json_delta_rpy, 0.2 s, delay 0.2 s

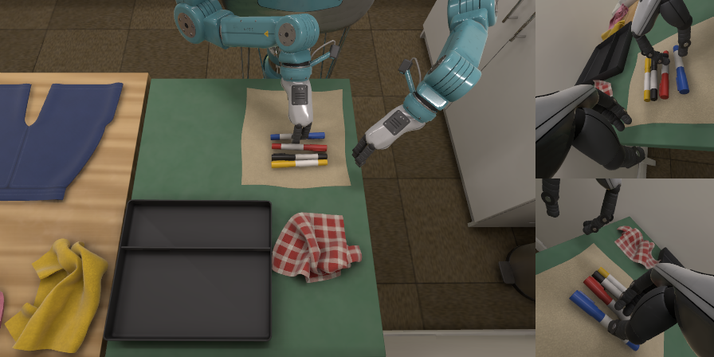R 403 -3 43, 1 0 -100, 100 2 1, 17, tips 15 28 124, 21 59 126, 4 61 125. L 468 152 59, 0 -2 -100, -59 81 -1, 38, tips 15 -20 125, 22 -73 125, 5 -73 126. Base. Camera 795 -90 699, -38 1 -93, 2 100 1

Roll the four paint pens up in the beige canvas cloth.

{"right": {"position": {"x": 14.8, "y": -13.0, "z": 1.6}, "rotation": {"roll": 0.1, "pitch": 0.0, "yaw": 11.2}, "grip": 0.39, "thumb": {"thumb_x": 0.0, "thumb_y": 1.6, "thumb_z": 0.0}}, "left": {"position": {"x": 16.7, "y": -22.7, "z": -8.0}, "rotation": {"roll": -0.2, "pitch": -0.3, "yaw": -12.6}}}
